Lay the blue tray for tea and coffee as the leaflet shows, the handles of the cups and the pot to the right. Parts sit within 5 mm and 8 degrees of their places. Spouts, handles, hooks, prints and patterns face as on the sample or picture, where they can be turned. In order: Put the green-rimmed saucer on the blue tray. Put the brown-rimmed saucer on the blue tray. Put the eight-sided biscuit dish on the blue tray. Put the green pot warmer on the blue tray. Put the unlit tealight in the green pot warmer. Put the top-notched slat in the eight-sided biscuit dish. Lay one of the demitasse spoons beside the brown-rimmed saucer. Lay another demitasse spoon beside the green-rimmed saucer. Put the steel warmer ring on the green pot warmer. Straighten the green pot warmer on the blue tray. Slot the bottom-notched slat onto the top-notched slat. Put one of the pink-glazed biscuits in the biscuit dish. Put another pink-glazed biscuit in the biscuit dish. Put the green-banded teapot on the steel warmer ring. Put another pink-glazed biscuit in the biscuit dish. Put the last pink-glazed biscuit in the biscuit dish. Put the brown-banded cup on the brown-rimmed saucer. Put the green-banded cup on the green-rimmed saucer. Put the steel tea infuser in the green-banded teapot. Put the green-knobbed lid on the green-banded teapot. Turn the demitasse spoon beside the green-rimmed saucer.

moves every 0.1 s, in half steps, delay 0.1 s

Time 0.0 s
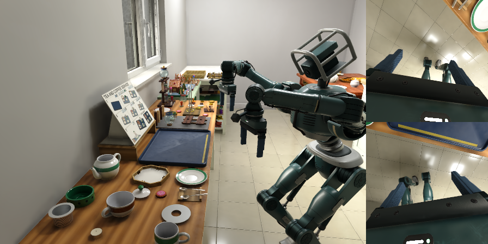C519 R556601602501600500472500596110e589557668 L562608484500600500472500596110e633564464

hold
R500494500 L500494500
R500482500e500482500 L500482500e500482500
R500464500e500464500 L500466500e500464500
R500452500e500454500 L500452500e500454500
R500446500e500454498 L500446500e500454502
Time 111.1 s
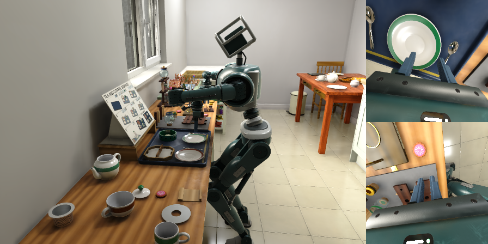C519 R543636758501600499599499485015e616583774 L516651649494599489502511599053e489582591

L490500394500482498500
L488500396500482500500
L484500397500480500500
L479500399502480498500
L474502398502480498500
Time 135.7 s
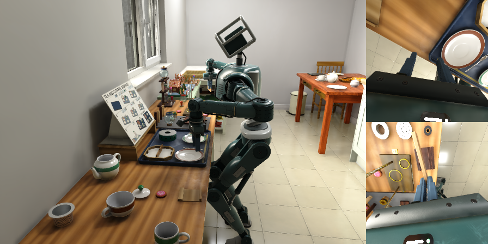C519 R555616807501600500600499509005e618579773 L513636550500600500480500598049e579578514

R519408496e500456498
R518412498e500454498
R516424498e498458498 Le502504500
R512440497e503464494
R506466499e498478498
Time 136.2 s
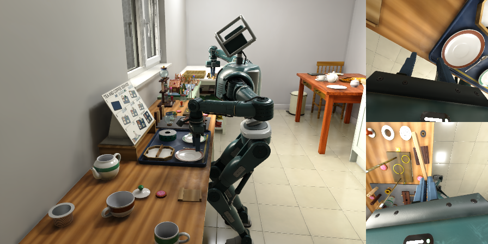C519 R560592806502600500600498509005e619567773 L513636550500600500480500598049e578577514

hold
hold
hold
hold
B499501506
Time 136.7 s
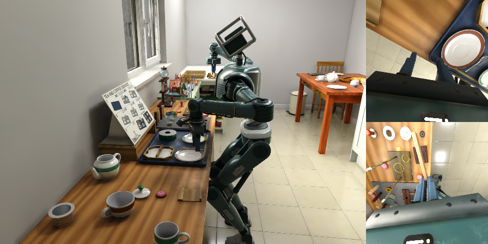C519 R561588806502600500600498509005e619564772 L513635550500600500480500598049e579578514

B499503518
B498505531
B497507542
B495509552
B494510562
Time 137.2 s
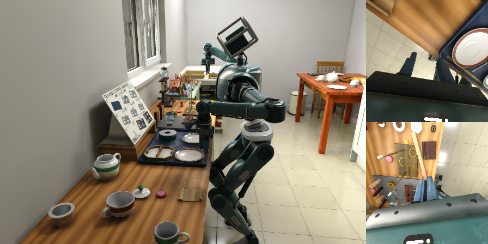C519 R545588800502600500598498519005e609564772 L524635540500600500470500596049e590578512

B494511569
B494512574
B493512576
B493512577
B493512576
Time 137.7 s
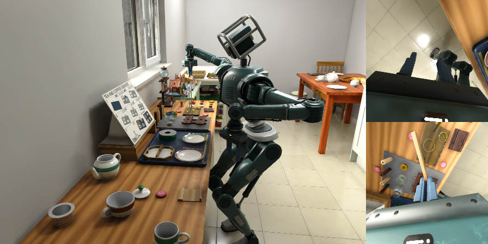C519 R508588777502600501589498545005e578564768 L557636521500600500446500584049e627578511

B494512572
B495511566
B495509559
B496508550
B497506539
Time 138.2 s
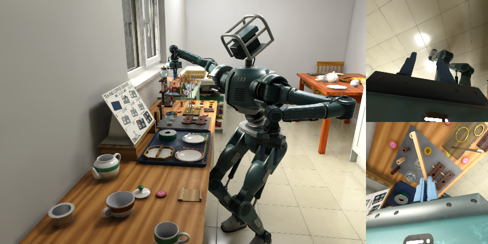C519 R481588747502600501575498566005e550564755 L592636511500600500427500568049e663578520

B498504527
B498502514
hold
hold
hold
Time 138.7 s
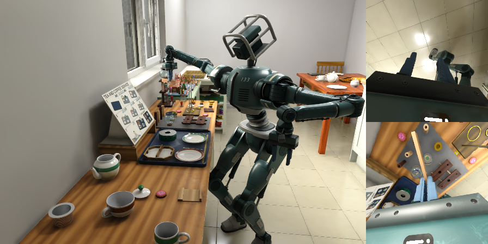C519 R475588738501600501571498571005e541564749 L602635511500600500422500563049e675578525

hold
hold
R499516460500494500500e504484498
R495532419500490500500e506468497
R495536401500488500500e497458492
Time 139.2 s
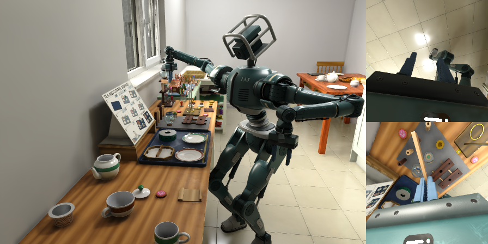C519 R475590733502600501569498573005e542563749 L602635511500600500422500563049e675578525

R495536401498488500500e487460488
R493538401498488500500e469482488
R494538399498488502500
R494538399498488502500
R495536403500486500500
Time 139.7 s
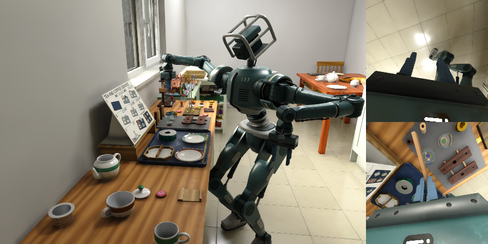C519 R474600706501600501560498580005e536557747 L602635511500600500422500563049e675578525

R495536403500486500500
R495536401498488500500
R495538401498488500500
R493538403500488500500
R493538403500488500500e420568446
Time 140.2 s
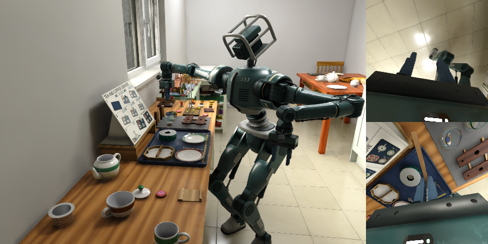C519 R472610679501600501550498586005e516569740 L602635511500600500422500563049e675578525

R495536403500488502500e427562435
R495534403500488502500e434558430
R495538403498488500500e440554425
R495538403498488500500e446534423
R495536401500488500500e450516424
